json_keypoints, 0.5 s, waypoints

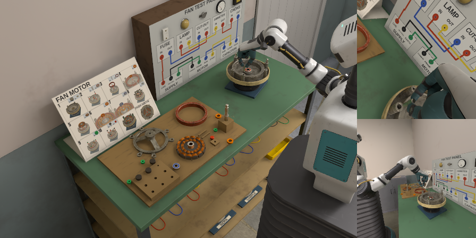R 531 -430 179, 5 0 -100, 98 18 5, 0, tips 15 37 124, 16 57 125, 6 44 65, -10 42 57, -22 41 52. Base. Camera -77 830 1098, 46 -58 -67, -80 -60 -4
{"arm": {"points": [525.0, -429.9, 298.8, 521.4, -431.3, 178.4, 541.1, -427.7, 179.5], "thumb": [15.3, 37.1, 123.9], "index": [16.3, 57.1, 124.9], "middle": [6.5, 44.5, 64.9], "ring": [-9.8, 42.3, 57.4], "little": [-21.6, 40.9, 52.1]}, "base": [0.0, 0.0, 0.000]}

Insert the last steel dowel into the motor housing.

{"arm": {"points": [525.0, -432.7, 297.6, 521.4, -433.9, 177.2, 541.0, -430.4, 178.3], "thumb": [15.9, 42.3, 122.1], "index": [17.1, 51.8, 123.1], "middle": [6.4, 44.4, 65.0], "ring": [-10.7, 42.1, 56.9], "little": [-21.0, 40.4, 52.2]}, "base": [0.0, 0.1, 0.000]}
